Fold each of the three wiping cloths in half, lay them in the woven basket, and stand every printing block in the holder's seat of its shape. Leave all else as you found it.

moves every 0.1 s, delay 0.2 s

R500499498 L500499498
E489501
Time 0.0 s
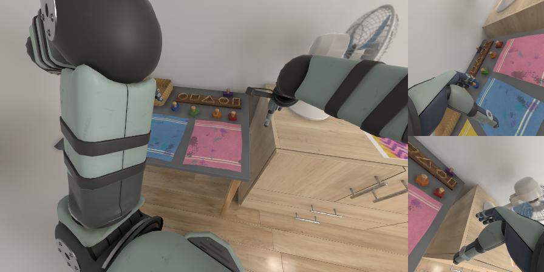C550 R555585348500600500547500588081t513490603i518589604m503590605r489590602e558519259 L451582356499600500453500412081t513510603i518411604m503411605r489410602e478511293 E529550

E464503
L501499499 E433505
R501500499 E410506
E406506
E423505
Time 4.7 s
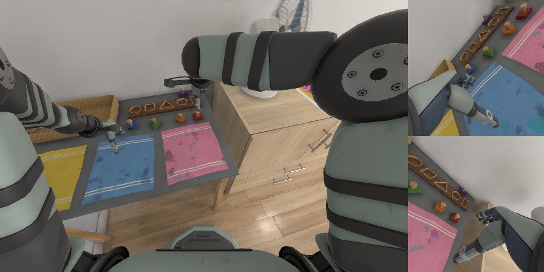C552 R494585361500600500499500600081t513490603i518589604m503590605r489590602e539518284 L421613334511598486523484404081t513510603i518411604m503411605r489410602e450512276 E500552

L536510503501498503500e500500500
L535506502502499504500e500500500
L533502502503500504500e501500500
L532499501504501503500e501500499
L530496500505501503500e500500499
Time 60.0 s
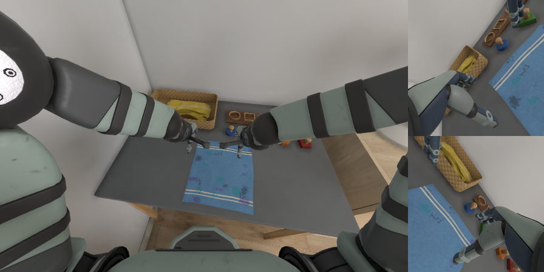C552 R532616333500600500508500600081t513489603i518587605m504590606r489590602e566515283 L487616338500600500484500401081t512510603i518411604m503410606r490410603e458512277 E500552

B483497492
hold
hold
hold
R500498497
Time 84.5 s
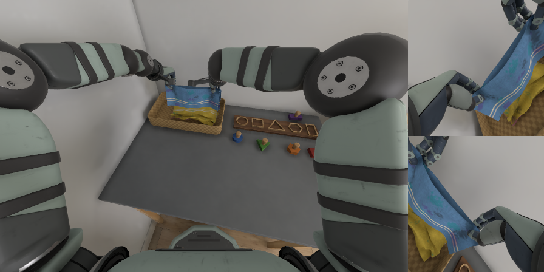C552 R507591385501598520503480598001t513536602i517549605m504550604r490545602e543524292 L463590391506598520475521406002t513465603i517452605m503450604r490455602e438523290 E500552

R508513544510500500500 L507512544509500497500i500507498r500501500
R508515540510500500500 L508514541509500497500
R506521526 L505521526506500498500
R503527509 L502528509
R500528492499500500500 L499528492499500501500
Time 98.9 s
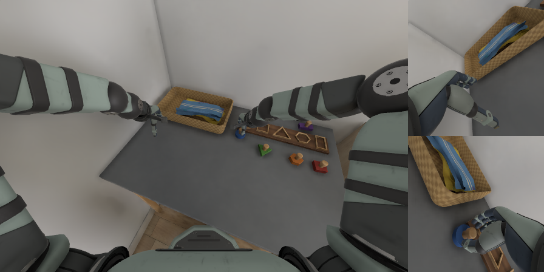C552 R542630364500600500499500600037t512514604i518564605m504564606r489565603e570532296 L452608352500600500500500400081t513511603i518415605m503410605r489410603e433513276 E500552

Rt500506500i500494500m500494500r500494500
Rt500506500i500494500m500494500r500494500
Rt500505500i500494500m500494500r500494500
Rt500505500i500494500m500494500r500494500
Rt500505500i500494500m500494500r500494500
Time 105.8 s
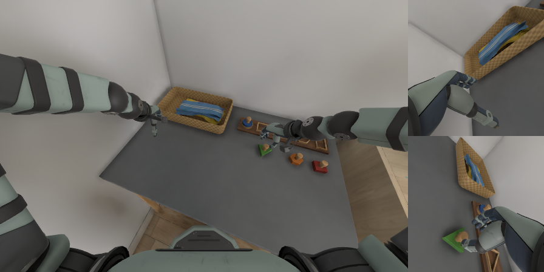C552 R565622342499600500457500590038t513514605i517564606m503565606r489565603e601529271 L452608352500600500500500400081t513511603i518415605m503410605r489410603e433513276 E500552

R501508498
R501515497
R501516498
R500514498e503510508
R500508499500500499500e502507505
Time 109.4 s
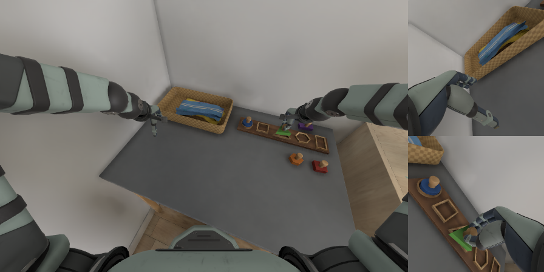C552 R588617361500600499526501597015t513523605i518551606m503552606r489545602e592527280 L452608352500600500500500400081t513511603i518415605m503410605r489410603e433513276 E500552

R504508502500504500500
R501502500
hold
hold
Ri498487495
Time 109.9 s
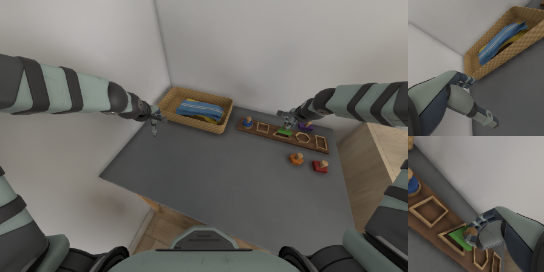C552 R592622364500600500540500592015t514524605i519551606m504552606r489545602e590530285 L452608352500600500500500400081t513511603i518415605m503410605r489410603e433513275 E500552

hold
hold
R498500498502500499500
R497502497505499499500
R497502497505499499500
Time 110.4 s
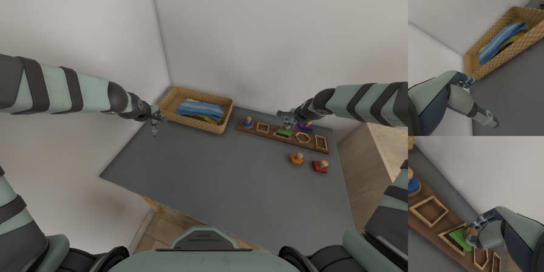C552 R592622364500600500540500592015t514524605i517551606m504552606r489545602e590530285 L452608352500600500500500400081t513511603i518415605m503410605r489410603e433513276 E500552

R498502497504500499500
hold
R499501499
R499503499
R500505499
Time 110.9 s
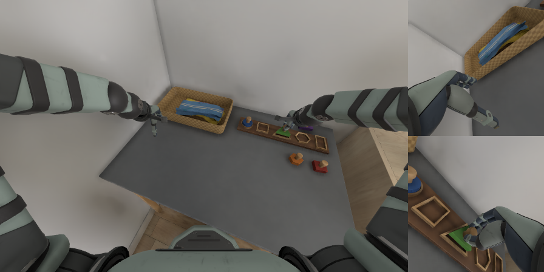C552 R591623364502600507539493592015t514524605i517551606m504552606r489545602e591531284 L452608352500600500500500400081t513511603i518415605m503410605r489410603e433513276 E500552

R500506499
R500505499
R499503499
R499502499
hold
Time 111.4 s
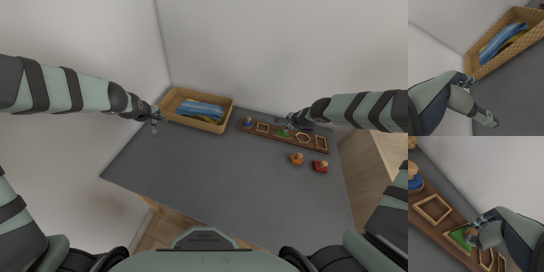C552 R591626364502600507539493592015t514524605i517551606m504552606r489545602e591532285 L452608352500600500500500400081t513511603i518415605m503410605r489410603e433513276 E500552

hold
Rt501513496i500489496m500496498
Rt500504499i500496499m500498499
Rt500499500i500501500m500501500
Rr500501500
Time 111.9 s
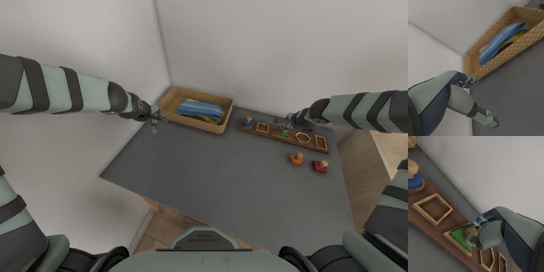C552 R591627364502600507539493592015t513523604i518551606m503552606r489545602e591532286 L452608352500600500500500400081t513511603i518415605m503410605r489410603e433513276 E500552

Ri499501500m500501500r500502500
Rt500499500i500501500m500501500
Rt500497500i500503500m500503500r500504500
Rt500493499i500508499m500508499r500509500
Rt500494500i500509499
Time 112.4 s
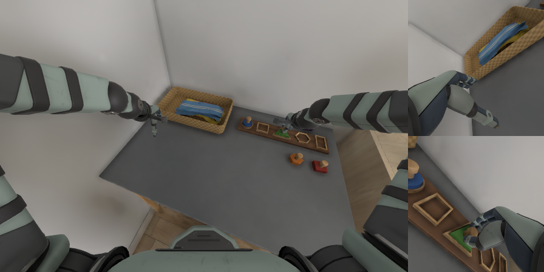C552 R591627364502600507539493592020t513522605i517554606m503554606r489546602e591533286 L452608352500600500500500400081t513511603i518415605m503410605r489410603e433513276 E500552

Rt500497500i500506499r500512500
Rt499500500i500502500
hold
R500497499t500499500i500501500m500501500r500504500
R500488499t500497500i500503500m500503500r500504500
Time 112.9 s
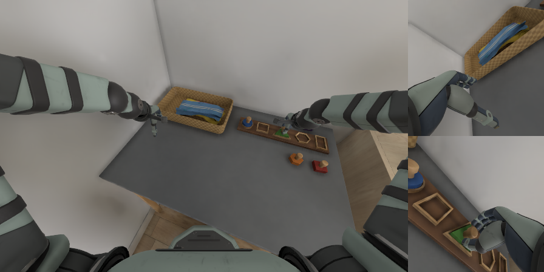C552 R591627364502600507539493592033t513516604i518562605m503562605r489560602e591533286 L452608352500600500500500400081t513511603i518415605m503410605r489410603e433513276 E500552

R500479496e502492491
R501478484499500500500
R503483470498501501500r500501500
R506491459498502501500
R507497452497503501500
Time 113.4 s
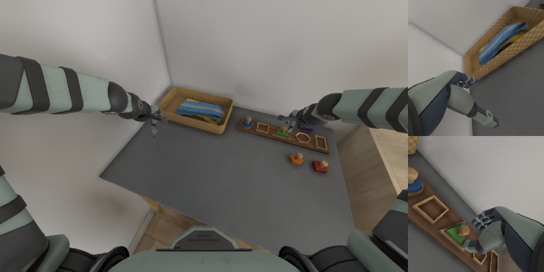C552 R592619359501600506539494592038t512514604i518564605m503565605r489565602e593529280 L452608352500600500500500400081t513511603i518415605m503410605r489410603e433513276 E500552

R507501451497503501500
R506503455497502501500
R504509466
R503513479498501500500
R501509491e505506501
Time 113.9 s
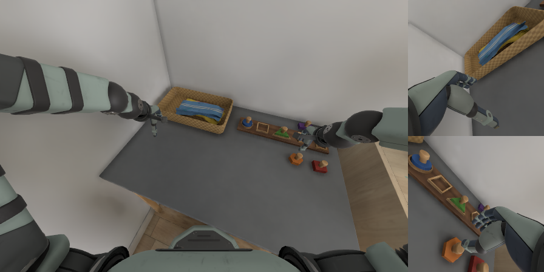C552 R596619335500600501544499590038t512514604i518565605m503565605r489565602e601524263 L452608352500600500500500400081t513511603i518415605m503410605r489410603e433513276 E500552

hold
hold
hold
hold
hold
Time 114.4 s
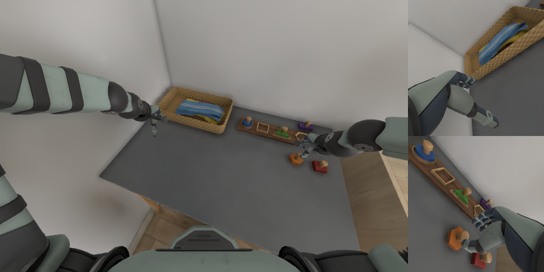C552 R597622331500600500544500590038t512514604i518565605m503565605r489565602e604526261 L452608352500600500500500400081t513511603i518415605m503410605r489410603e433513276 E500552

R500508499
R500515498
R500516498
R499514498501500499500
R499508498
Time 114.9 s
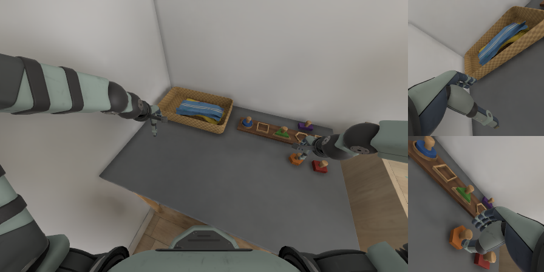C552 R597627331500600500544500590038t512514604i518565605m503565605r489565602e604527263 L452608352500600500500500400081t513511603i518415605m503410605r489410603e433513276 E500552

hold
hold
Rt500502500i500498500m500498500r500498500
Rt500505500i500495500m500495500r500495500
hold
Rt500505500i500495500m500495500r500495500
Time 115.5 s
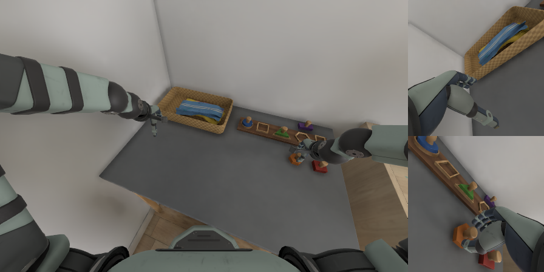C552 R597630330501600500544499590038t512514604i518564605m503565605r489565602e605529265 L452608352500600500500500400081t513511603i518415605m503410605r489410603e433513276 E500552

Rt500504500i500495500m500495500r500495500
Rt500504500i500495500m500495500r500495500
Rt500504500i500495500m500495500r500495500
Rt500504500i500495500m500495500r500495500
Rt500504500i500495500m500495500r500495500
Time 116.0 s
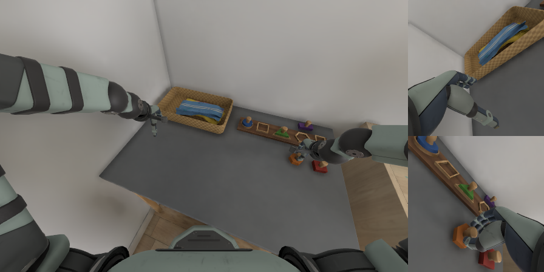C552 R597630330501600500544499590024t513520604i518556605m503557605r489557602e605529265 L452608352500600500500500400081t513511603i518415605m503410605r489410603e433513276 E500552

Rt500499500i500499500m500495500r500495500
Rt500504499i500498499m500499499r500495500
Rt501511497i500495498m500499499
Rt501517495i500492497m500498498
Rt501512497i500494498
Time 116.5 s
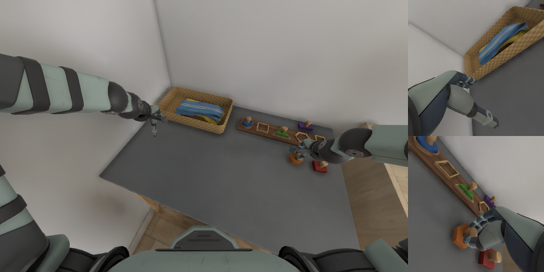C552 R597630331501600500544499590019t513521605i518553605m503552606r489549602e605529265 L452608352500600500500500400081t513511603i518415605m503410605r489410603e433513276 E500552

R499497499t501511497i499493498m500496498
R499487499t501511497
R500476501t501512497i499492498m501495499
R506472510500499500500
R514474521
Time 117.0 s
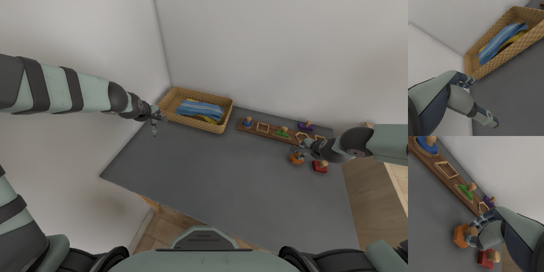C552 R597627330501600500544499590016t513524604i518553605m503553605r489547602e604528264 L452608352500600500500500400081t513511603i518415605m503410605r489410603e433513276 E500552

R521484532500498500500t501513496m500495498
R525495539500497500500
R526499542500497500500t501514496i500491497
R525501539500497500500
R518506527501498500500t501515496
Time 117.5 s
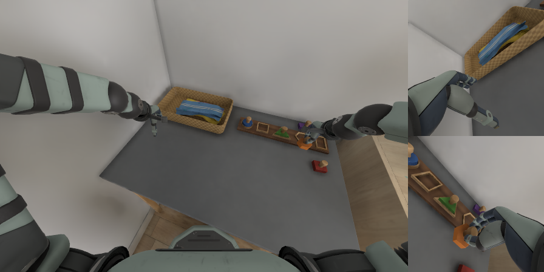C552 R606617344500600500541500591016t513524604i518553605m503553605r489547602e603527265 L452608352500600500500500400081t513511603i518415605m503410605r489410603e433513276 E500552

R510511515t501516495i499490496m501494497
R504508505i499490497
hold
hold
hold
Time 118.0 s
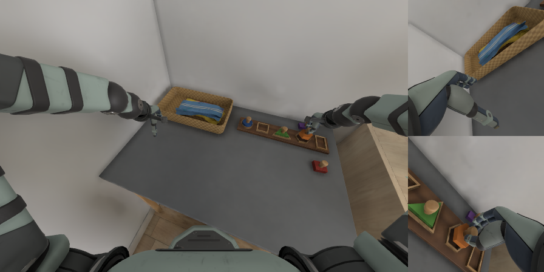C552 R614622358500600500539500592015t513524604i518552605m503553605r489547602e602533275 L452608352500600500500500400081t513511603i518415605m503410605r489410603e433513276 E500552

hold
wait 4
R498498499
hold
hold
hold
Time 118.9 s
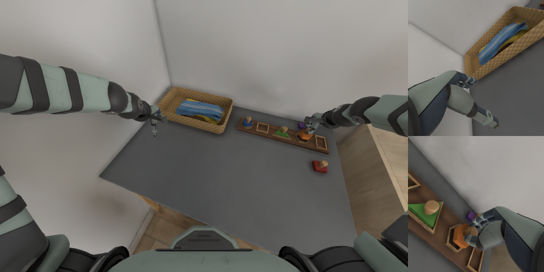C552 R614621358500600501539499592016t513524604i518552605m504553605r489547602e602533275 L452608352500600500500500400081t513511603i518415605m503410605r489410603e433513276 E500552

R498502498501501499500
R498506498503501499500
R499507498502501499500
R500507499
R499507500
R499506499501500500500
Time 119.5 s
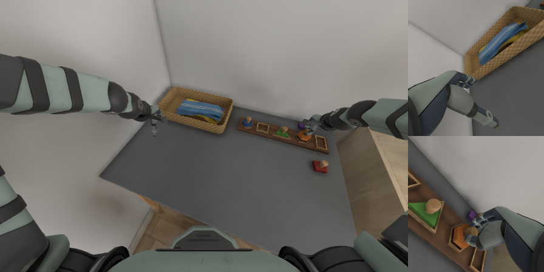C552 R613624357501600503540497592016t513524604i518552605m504553605r489547602e603534275 L452608352500600500500500400081t513511603i518415605m503410605r489410603e433513276 E500552

R499504499t502516495
R499502498
hold
hold
Rt502512497i499492498m500495499
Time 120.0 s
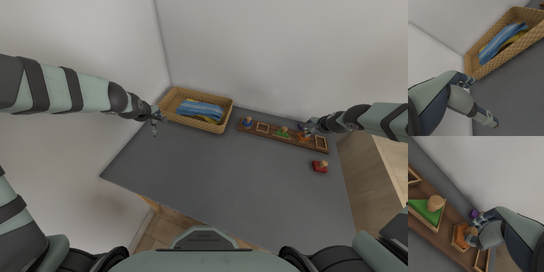C552 R613627358501600504540496592015t513525604i518552605m504553605r489547602e603536277 L452608352500600500500500400081t513511603i518415605m503410605r489410603e433513276 E500552

Rt501504499i500497499m500498499
Rt500499500i500501500m500501500
Rr500501500
Rt500499500i500501500m500501500r500502500
Rt500499500i500501500m500501500
Rt500497500i500503500m500503500r500504500
Rt500493500i500508500m500507500r500509500
Rt500495500i500507500m500506500r500510500
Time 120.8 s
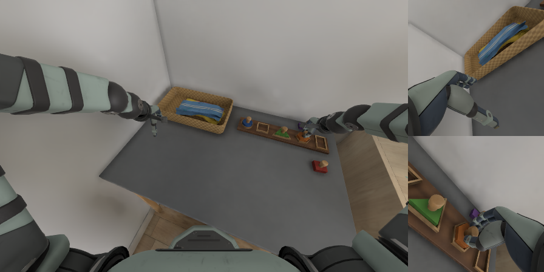C552 R613627357501600503540496592020t513522604i518555606m503555605r489549602e603536276 L452608352500600500500500400081t513511603i518415605m503410605r489410603e433513276 E500552

Rt500497500i499504500r500510500
Rm500501500
Rr500503500
R499497500i500500499
R499488499t500497501i500503500m500503500r500503500
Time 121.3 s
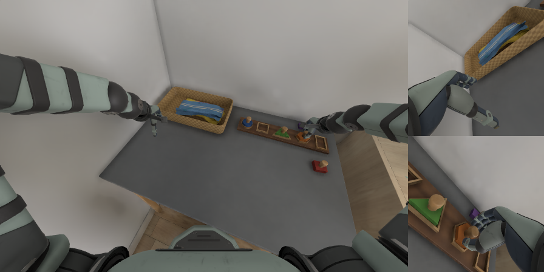C552 R613627357501600503540496592032t512517604i518561606m503561605r489561602e603536276 L452608352500600500500500400081t513511603i518415605m503410605r489410603e433513276 E500552

R500479499500501500500t500497500e499493494
R502478502500504500500i500503500r500503500
R504481507500509500500
R507489511499513500500
R509496514499515500500
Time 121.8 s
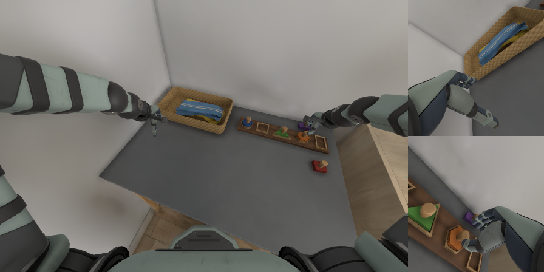C552 R614619359501600503544496590037t512514604i517564606m503564606r489565602e603533275 L452608352500600500500500400081t513511603i518415605m503410605r489410603e433513276 E500552

R510499514499516500500
R509498514499517501500
R509498514500517500500
R510499513500516500500
R510499514499516500500
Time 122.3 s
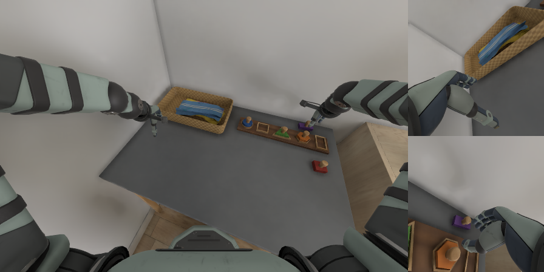C552 R619618367501600501569499572038t512514604i518565605m503564606r489565602e595535285 L452608352500600500500500400081t513511603i518415605m503410605r489410603e433513276 E500552

R510499513499517500500
R509499513500516500500
R508501513500515500500
R506508509500511500500
R503513505500507500500
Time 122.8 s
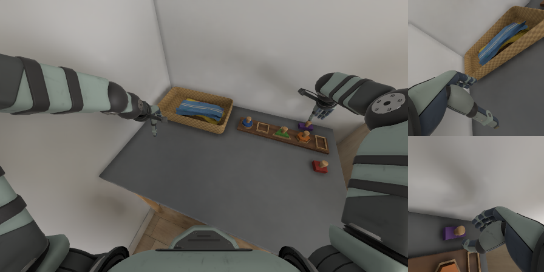C552 R625618375500600500588500548038t512514604i518565605m503564606r489565602e585544298 L452608352500600500500500400081t513511603i518415605m503410605r489410603e433513275 E500552

R502508501
R500502499
hold
hold
hold
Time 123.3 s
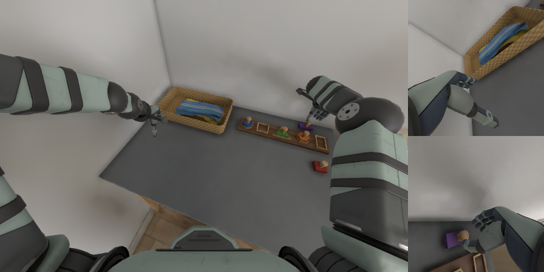C552 R626622377500600500592500540038t512514604i518565605m503564606r489565602e580553304 L452608352500600500500500400081t513511603i518415605m503410605r489410603e433513275 E500552

R500507498
R500514498
R499516498500501500500
R499513498
R499507498
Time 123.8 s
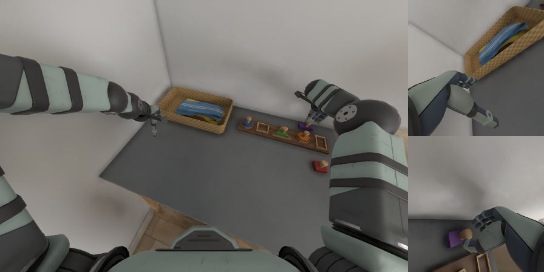C552 R626627377500600500592500539038t512514604i518565605m503564606r489565602e581555304 L452608352500600500500500400081t513511603i518415605m503410605r489410603e433513275 E500552

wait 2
Rt500502500i500498500m500498500r500498500
Rt500506500i500495500m500494500r500495500
hold
Ri500495500m500494500r500495500
Rt500504500i500495500m500494500r500495500
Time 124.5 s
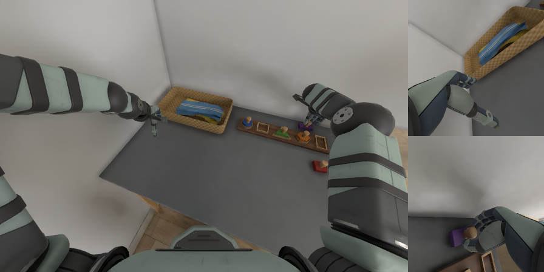C552 R626630377500600500592500539034t512516604i517563605m503562606r489563602e581557305 L452608352500600500500500400081t513511603i518415605m503410605r489410603e433513275 E500552

Ri500495500m500494500r500495500
Rt500504500i500495500m500494500r500495500
Rt500504500i500495500m500494500r500495500
Rt500499500i500495500m500499500r500495500
Rt500499500i500495500r500495500
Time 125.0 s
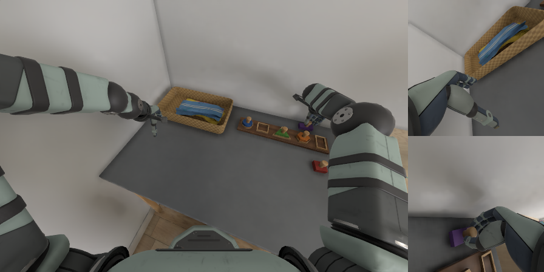C552 R626630377500600500592500539020t512522604i517555605m503553606r489555602e581557305 L452608352500600500500500400081t513511603i518415605m503410605r489410603e433513275 E500552

Rt500505499i500498499m500497498r500494500
Rt501513497i500496498m500495498
R499497498t501515496i500496498m500495498
R499487498i500495498
R499475498501499500500t501512497i500494498m501494498r500499500
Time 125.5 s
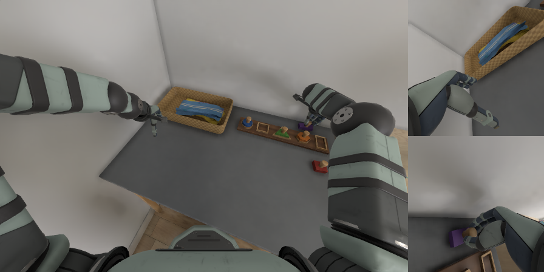C552 R626630377500600500592500539017t513522605i518552605m503552605r489548602e581557305 L452608352500600500500500400081t513511603i518415605m503410605r489410603e433513275 E500552

R499471495500495500500
R500474492500490500500
R501485490500486500500
R502494488500483500500
R501499488500483500500
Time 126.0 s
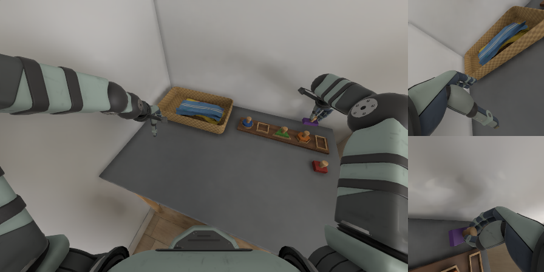C552 R627619375500600500589500546016t513524604i518552605m504552606r489546602e584548300 L452608352500600500500500400081t513511603i518415605m503410605r489410603e433513275 E500552

R501500489500483500500
R500499489501482500500
R500498489501483500500t500513496i499493498
R501499488500483501500
R501499488500483500500
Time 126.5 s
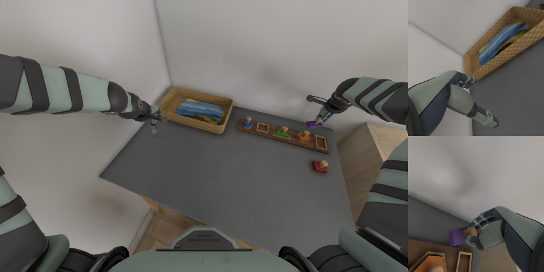C552 R628617370500600500569500572016t513524604i518552605m504552606r489546602e594539288 L452608352500600500500500400081t513511603i518415605m503410605r489410603e433513275 E500552

R500499489500483500500t501513496m500493497
R500499489500482500500
R501499488500483500500
R501499488501483500500e515505485
R501499489501483500500
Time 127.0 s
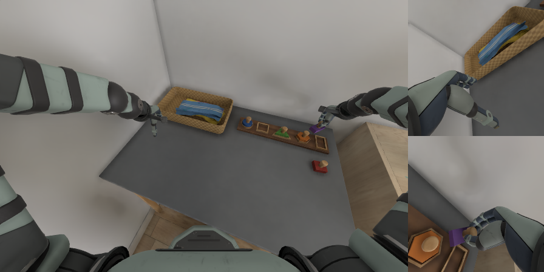C552 R629617364500600500541500591016t513524604i518552605m503552606r489546602e603537279 L452608352500600500500500400081t513511603i518415605m503410605r489410603e433513276 E500552

R501498489500483500500
R501498489500483500500
R501499489500483500500
R501499488500483500500
R501499488500483500500
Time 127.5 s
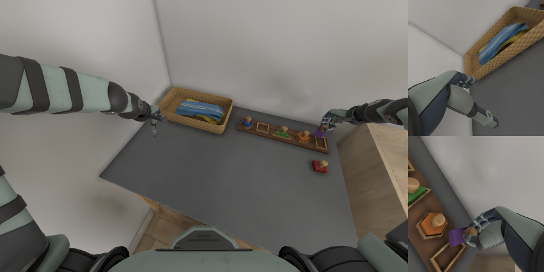C552 R630617358500600500510500600016t513524604i518552605m503552606r489546602e609539271 L452608352500600500500500400081t513511603i518415605m503410605r489410603e433513276 E500552

R501499488500483500500
R501500490500484500500
R500506492500488500500
R500512494500493500500
R500509497500497500500
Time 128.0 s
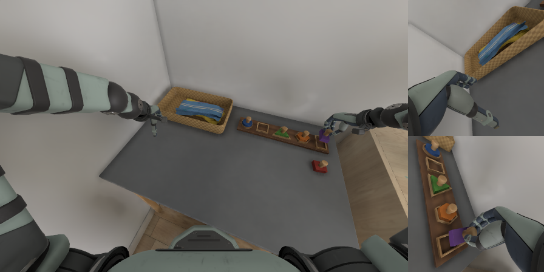C552 R631618352500600500477500597016t513524604i518552605m503552606r489546602e612541268 L452608352500600500500500400081t513511603i518415605m503410605r489410603e433513276 E500552

hold
hold
hold
hold
hold
hold
